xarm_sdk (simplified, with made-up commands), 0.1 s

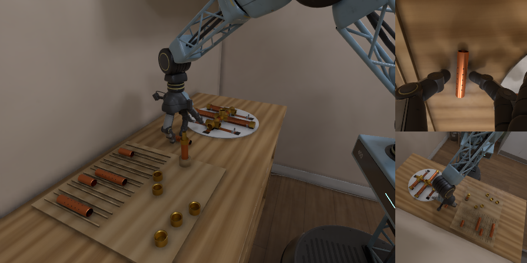R 783 -59 31, 0 -1 -100, -26 -97 1, 35, tips 0 -33 176, 30 123 159, 0 25 178, -30 125 157. Base. Camera 498 631 437, 25 -85 -47, -96 -29 1
arm.set_servo_cartesian([783.1, -59.0, 31.1, 179.6, -0.4, -15.2])
arm.set_gripper_position(195)
arm.move_thumb(0.0, -32.9, 175.8)
arm.move_index(30.3, 123.0, 158.6)
arm.move_middle(0.0, 25.3, 177.7)
arm.move_ring(-30.3, 124.8, 156.9)
base.move(0.0, 0.0, 0.0)

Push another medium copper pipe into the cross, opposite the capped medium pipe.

arm.set_servo_cartesian([783.1, -58.9, 24.9, 179.6, -0.3, -15.9])
arm.set_gripper_position(183)
arm.move_thumb(0.0, -28.9, 175.9)
arm.move_index(30.3, 124.4, 157.2)
arm.move_middle(0.0, 26.2, 177.7)
arm.move_ring(-30.3, 124.3, 156.9)
